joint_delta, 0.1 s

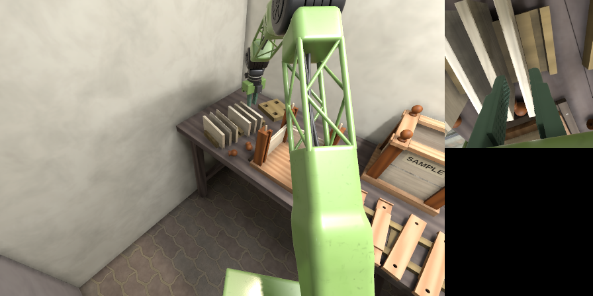R joints -14 45 86 0 49 -31, 936 213 123, 0 0 -100, 70 -72 0, 25. Torso joints 560. Base. Camera 20 208 723, 69 12 -71, 17 -99 0

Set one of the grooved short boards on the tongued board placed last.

R500502501500497500500 B500500500
